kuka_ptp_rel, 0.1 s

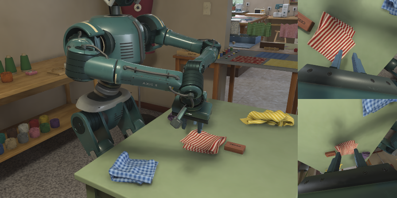R joints 94 47 -104 78 127 -77 -76, 500 -212 951, -19 48 -85, -98 -19 11, 41. L joints 76 19 -90 102 -105 75 18, 407 -30 878, 5 -22 -97, -91 -41 5, 31. Torso joints 395. Base. Camera 849 -977 1362, -52 78 -35, 83 55 -2

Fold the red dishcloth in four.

R: PTP_REL {A1 -0.96, A2 1.95, A3 1.24, A4 0.16, A5 1.19, A6 0.27, A7 -2.81}
L: PTP_REL {A1 -0.17, A2 -4.03, A3 -1.35, A4 -2.83, A5 -0.67, A6 2.20, A7 3.86}
